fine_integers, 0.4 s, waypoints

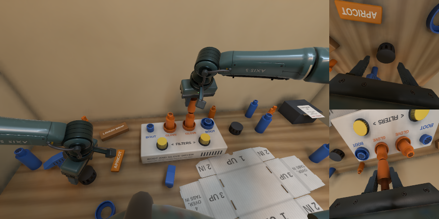R 534 -181 194, 36 -2 -93, 3 100 -1, 30. L 389 237 63, 10 33 -94, -96 29 0, 78. Base. Head -8 41. Camera 113 -12 541, 75 -11 -66, -14 -99 0
53408,-18109,19432,399,27738,-228,3046,38920,23725,6341,-16930,22838,2983,7812,0,0,0,-1412,7142

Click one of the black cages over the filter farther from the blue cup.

53296,-18195,17881,398,27736,-228,2464,38773,23876,3149,-16916,22844,2982,7813,-5,-2,-2,-1413,7133
